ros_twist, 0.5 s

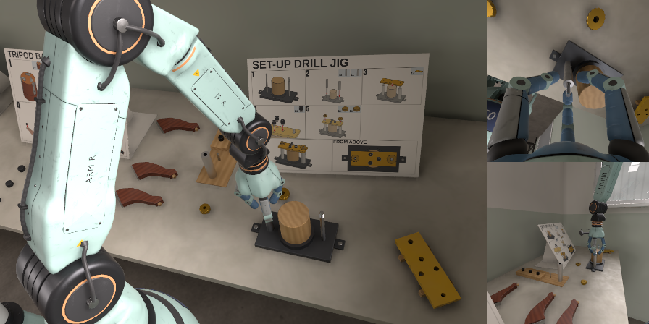R 309 -165 107, 0 -1 -100, 0 -100 1, 33, tips 0 -24 146, 21 13 146, -21 12 146. Base. Camera -183 -424 904, 57 33 -75, 31 -93 -17

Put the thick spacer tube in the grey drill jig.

twist: {linear: {x: 0.016, y: 0.025, z: 0.131}, angular: {x: -0.01, y: -0.04, z: 0.05}}
gripper: {position: 0.036}
thumb: {thumb_x: 0.000, thumb_y: 0.000, thumb_z: 0.000}
index: {index_x: 0.000, index_y: 0.000, index_z: 0.000}
middle: {middle_x: 0.000, middle_y: 0.000, middle_z: 0.000}
cmd_vel: {linear: {x: 0.000, y: 0.000}, angular: {z: 0.000}}
